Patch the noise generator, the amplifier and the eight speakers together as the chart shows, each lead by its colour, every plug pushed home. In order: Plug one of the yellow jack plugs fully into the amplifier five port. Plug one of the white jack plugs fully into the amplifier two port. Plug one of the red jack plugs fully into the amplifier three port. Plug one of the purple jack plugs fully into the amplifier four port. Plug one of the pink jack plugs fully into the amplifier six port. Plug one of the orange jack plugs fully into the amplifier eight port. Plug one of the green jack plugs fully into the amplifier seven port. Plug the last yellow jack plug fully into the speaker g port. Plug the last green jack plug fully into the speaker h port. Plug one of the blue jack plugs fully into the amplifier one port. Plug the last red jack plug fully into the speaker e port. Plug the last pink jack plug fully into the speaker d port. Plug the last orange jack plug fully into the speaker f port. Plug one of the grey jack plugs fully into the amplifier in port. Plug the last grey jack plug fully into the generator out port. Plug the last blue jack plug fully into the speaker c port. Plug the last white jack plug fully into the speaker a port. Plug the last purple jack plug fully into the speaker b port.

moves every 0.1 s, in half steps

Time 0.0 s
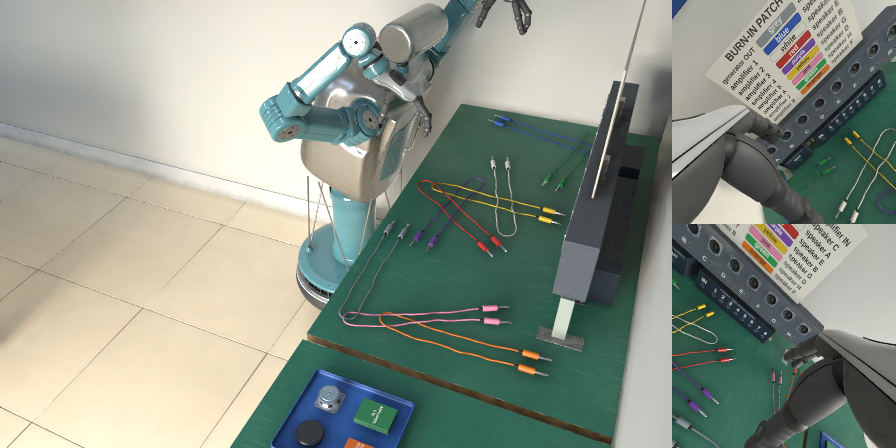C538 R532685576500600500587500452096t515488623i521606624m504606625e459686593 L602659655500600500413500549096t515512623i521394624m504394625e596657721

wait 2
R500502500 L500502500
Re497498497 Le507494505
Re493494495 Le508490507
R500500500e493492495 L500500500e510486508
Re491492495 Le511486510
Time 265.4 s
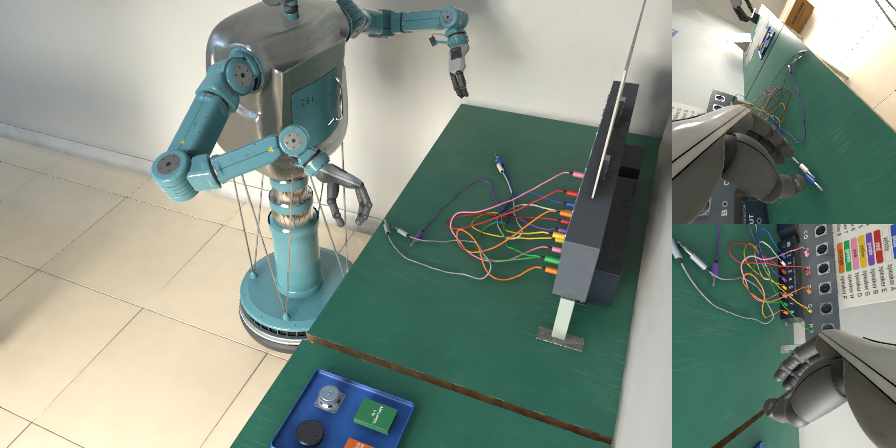C538 R498722535508585447599500516024t515527624i521567625m504566625e398696551 L591728702533594492525500597024t515473624i521434625m504434625e534698771

B485538422
B485536425
B486535428
B487534432
B488531436
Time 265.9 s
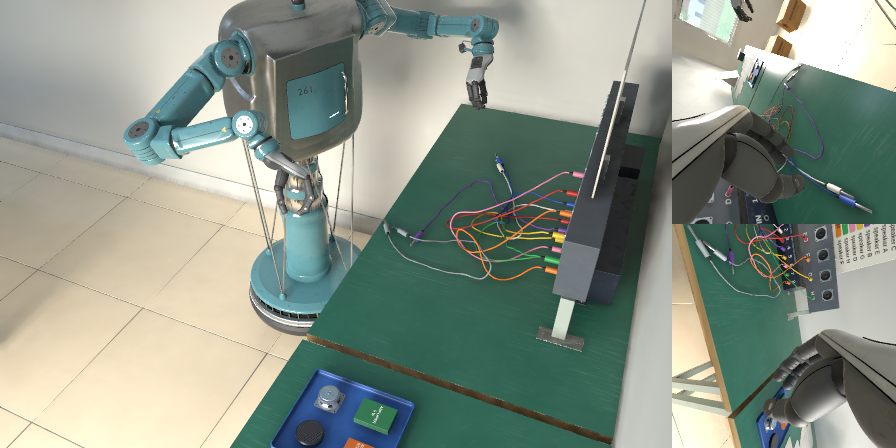C538 R463722549491585448599500484024t515527624i521567625m504566625e374696590 L602728679529594482553500585024t515473624i521434625m504434625e566698764

B488529441
B489526446
B490523452
B491520457
B492518463
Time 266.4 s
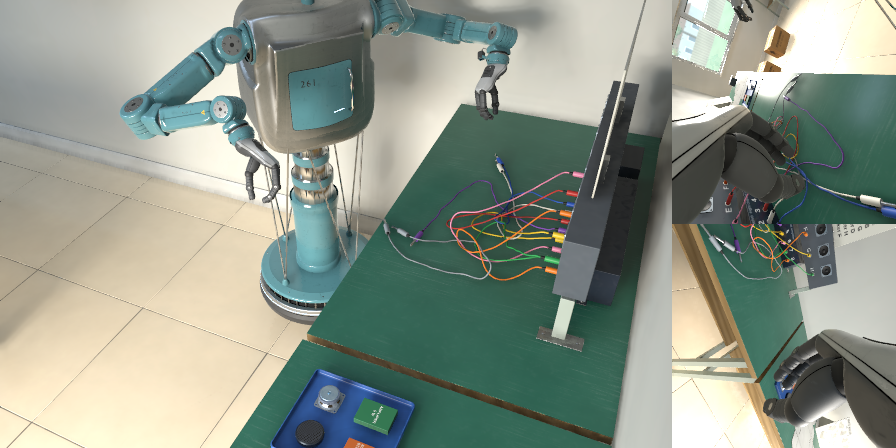C538 R443722563481585450594501465024t515527624i521567625m504566625e364696621 L605728664525594477569500572024t515473624i521434625m504434625e587698754

B494515470
B495512477
B496508483
B498505490
hold
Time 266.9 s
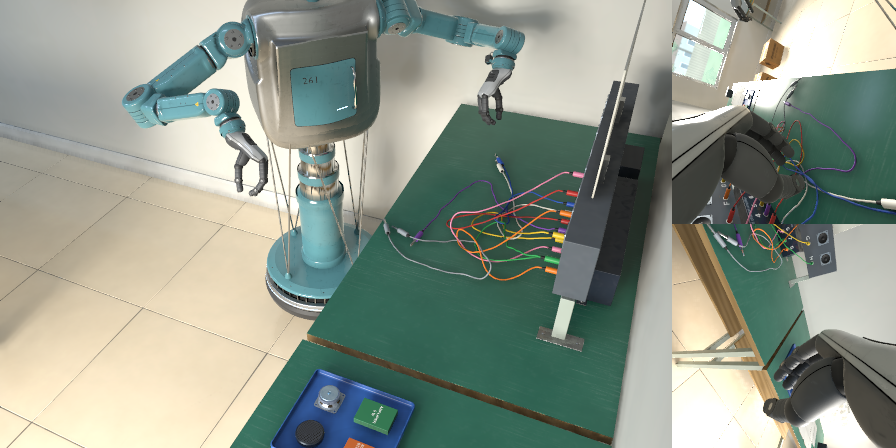C538 R436722570477585452590501457024t515527624i521567625m504566625e362696634 L606728657523594474575500566024t515473624i521434625m504434625e595698748

hold
hold
hold
hold
hold
B501498500
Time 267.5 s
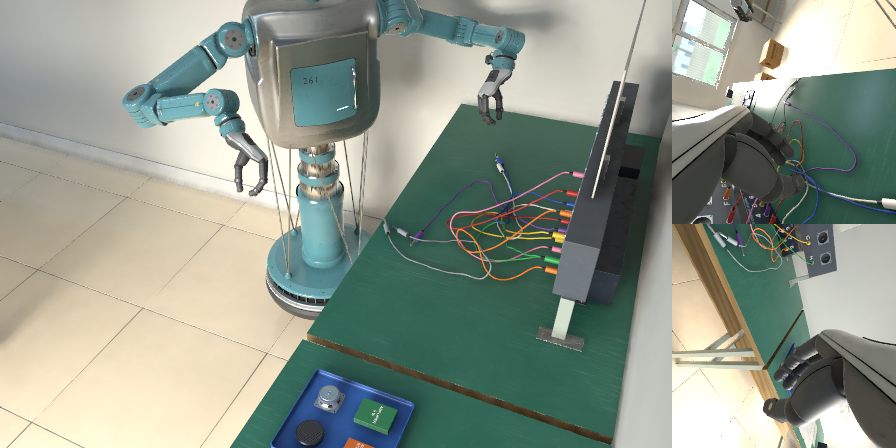C538 R436722570477585452590501457024t515527624i521567625m504566625e363696634 L606728657523594474575500566024t515473624i521434625m504434625e595698748

B503493501
B506485502
B509477502
B512470503
B515464504
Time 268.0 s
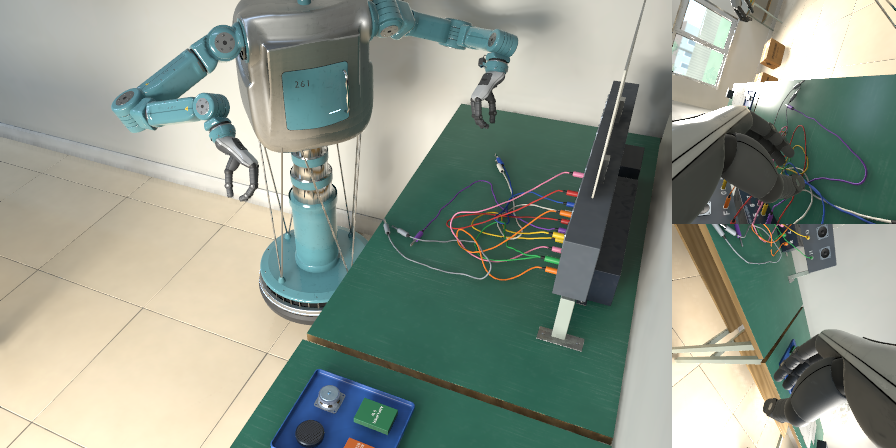C538 R429722563477585452591501458024t515527624i521567625m504566625e355696627 L599728651523594475574500567024t515473624i521434625m504434625e587698742

B518458504
B520453505
B521448505
B523443506
B525440506
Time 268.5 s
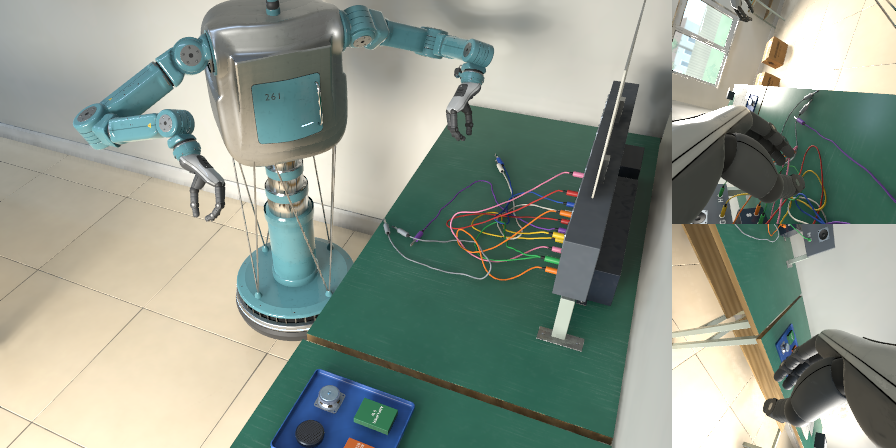C538 R410722544478585452592501460024t515527624i521567625m504566625e335696606 L578728635523594475573500568024t515473624i521434625m504434625e564698726

B526438507
B527436507
B527435507
B527435506
B526436506
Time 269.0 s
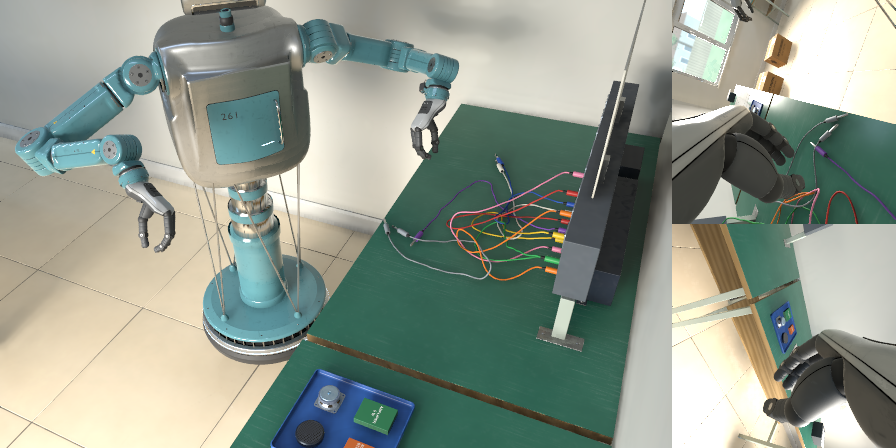C538 R386722517479585451593501462024t515527624i521567625m504566625e310696577 L551728612524594476571500570024t515473624i521434625m504434625e536698703

B526437506
B525440507
B524443506
B522447505
B520452505
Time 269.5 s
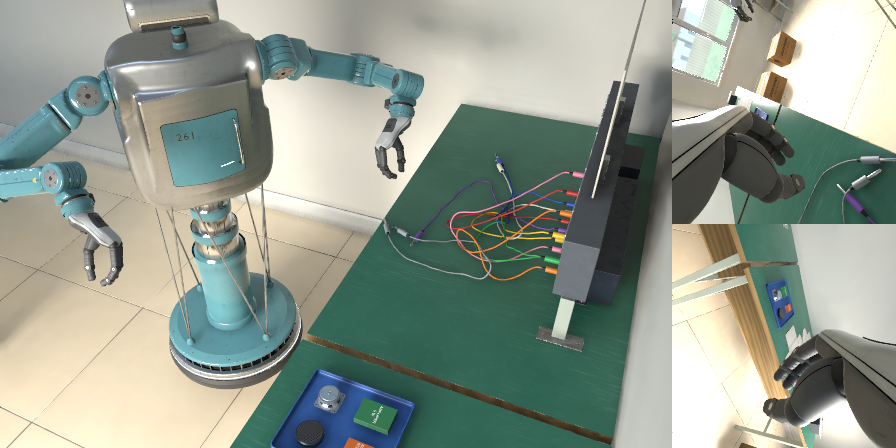C538 R364722492480585451593501464024t515527624i521567625m504566625e286696551 L527728591525594476570500572024t515473624i521434625m504434625e509698681

B517457505
B515463504
B513470503
B510477502
B506484502
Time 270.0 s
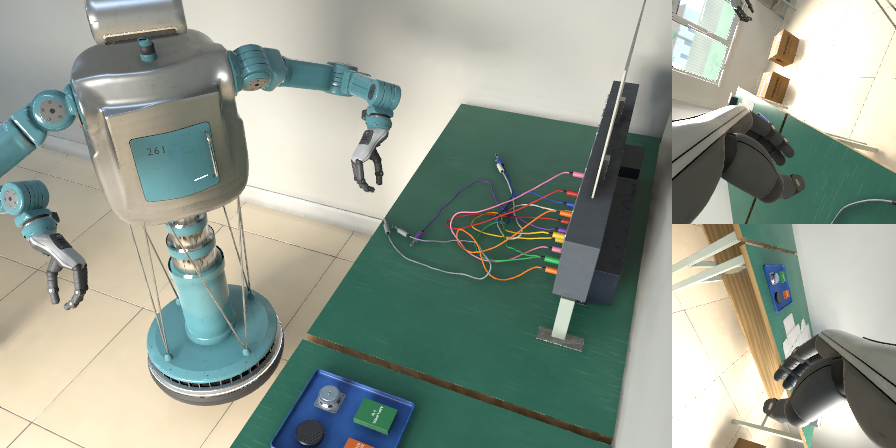C538 R351722477481585450594501466024t515527624i521567625m504566625e273696535 L513728578525594477569500573024t515473624i521434625m504434625e494698668

B503491501
hold
hold
hold
hold
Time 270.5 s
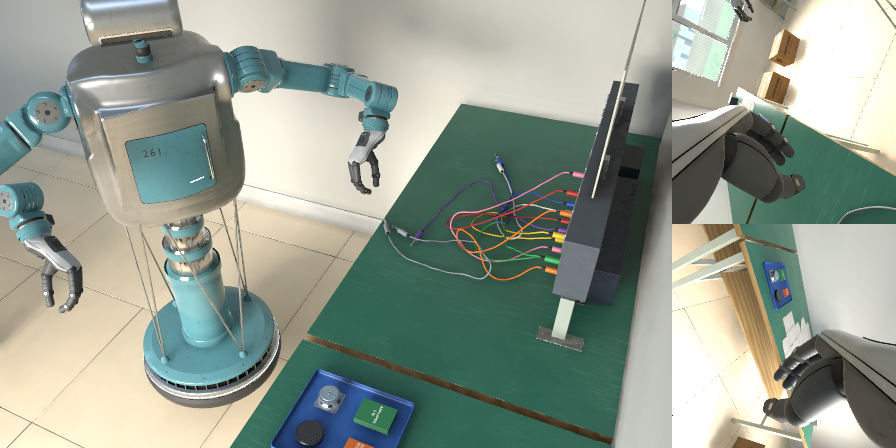C538 R350722475481585450594501466024t515527624i521567625m504566625e272696533 L512728577525594477568500573024t515473624i521434625m504434625e493698667

hold
L502504501500490500500
L506508502501478503500
L509510503501464503500
L511514504502452505500
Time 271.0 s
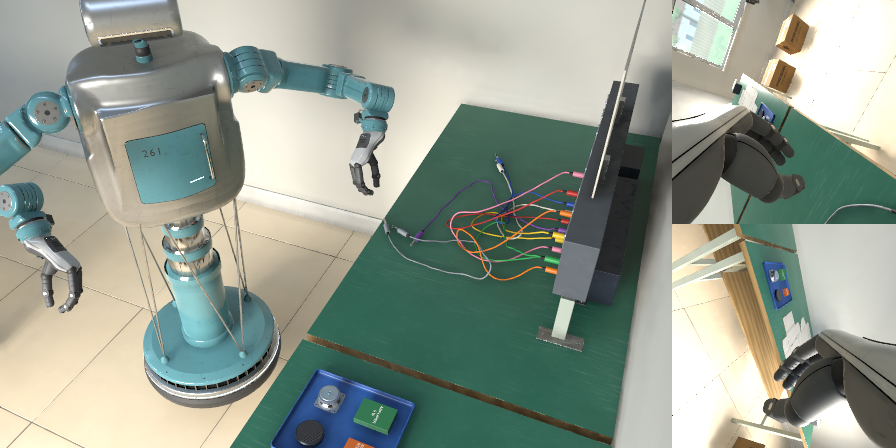C538 R350722475481585450594501466024t515527624i521567625m504566625e271696533 L513729577526594480560500580024t515473624i521434625m504434625e491700668

L513518505502444505500
L515520506500442504500
L515520506500440504500
L517518506500438506500
L517518506500438506500
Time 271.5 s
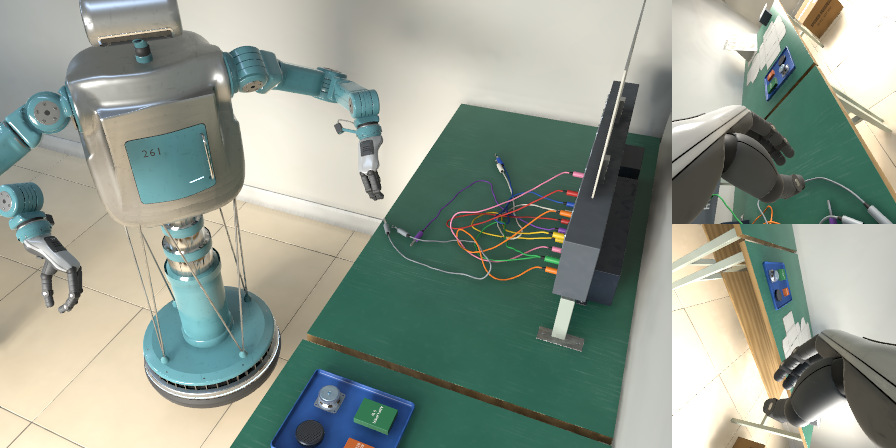C538 R350722475481585450594501466024t515527624i521567625m504566625e271696533 L517734580528596497508501600024t515473624i521434625m504434625e486704671

L517520506498438506500
L517518506498438506500
L517518506496438505500
L517518506496438505500
L517520506496438505500
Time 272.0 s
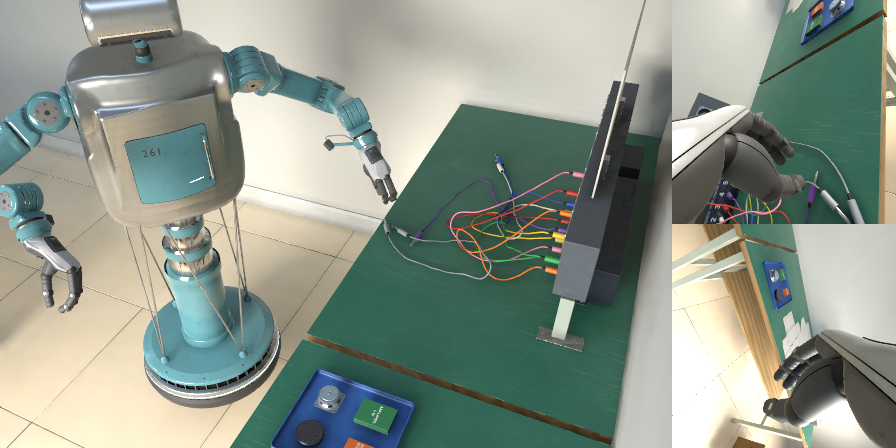C538 R350722475481585450594501466024t515527624i521567625m504566625e271696533 L521739582521597509453502588024t515473624i521434625m504434625e484710667

L519520507496440505500
L519520507495440502500
L518520509495438502500
L518518509495438502500
L518518509495438502500
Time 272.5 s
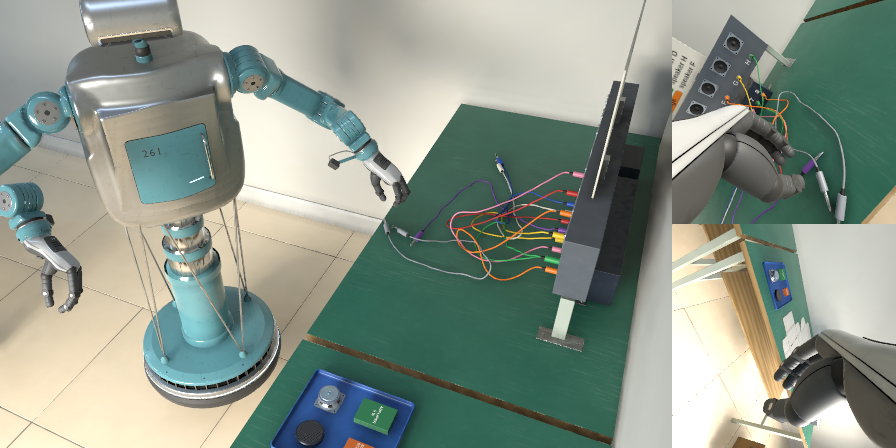C538 R350722475481585450594501466024t515527624i521567625m504566625e271696533 L526745584511598514413503550024t515473624i521434625m504434625e483718658

L516520508496440500500
L516520508496440500500
L518520509494440500500
L518520509494438500500e497522452
L516520508494438498500
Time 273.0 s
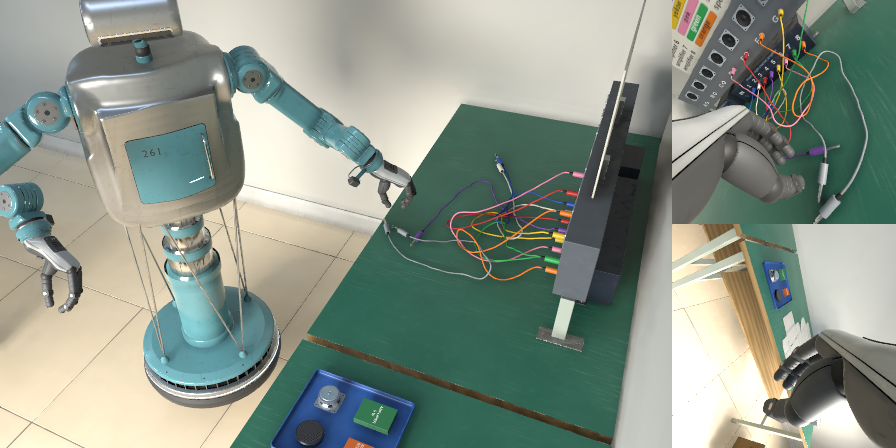C538 R350722475481585450594501466024t515527624i521567625m504566625e271696533 L530750586503599512400503496024t515473624i521434625m504434625e482726646

L516518508495440496500
L516520508495440496500
L516526508495442496500e461538426
L514534509497448497500e449542419
L506546507498466499500e457530448
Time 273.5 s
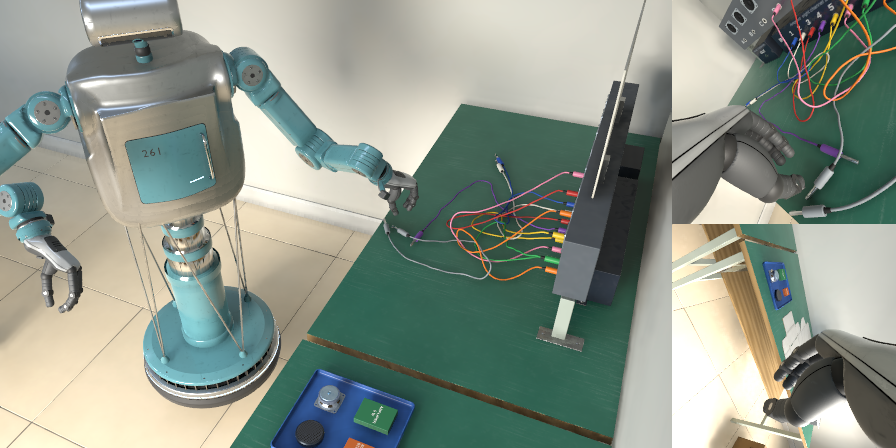C538 R350722475481585450594501466024t515527624i521567625m504566625e271696533 L534756589500600508416504446024t515473624i521434625m504434625e475733629

L503548503500484500500
L501532503
L500512500501500498500
hold
hold
